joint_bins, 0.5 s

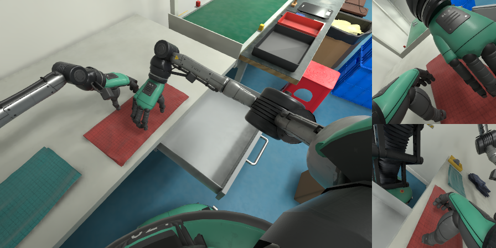R joints 52 20 -48 71 -96 95 92, 463 -49 823, -3 4 -100, -57 82 5, 78, tips 15 0 124, 21 93 126, 4 93 125, -12 93 121, -28 95 107. L joints 67 29 -76 76 75 -44 -15, 578 21 823, 3 -4 -100, -56 83 -5, 78, tips 15 0 124, 21 -93 126, 4 -93 125, -12 -94 122, -28 -95 107. Torso joints 267. Base. Head -20 52. Camera 113 -26 1307, 50 -21 -84, -34 -94 3

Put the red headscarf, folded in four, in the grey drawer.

126 126 124 121 124 122 122 207 128 128 128 128 128 128 128 128 128 128 128 128 128 128 128 124 122 126 118 127 131 123 207 128 128 128 128 128 128 128 128 128 128 128 128 128 128 128 128 128 128 128 128 128
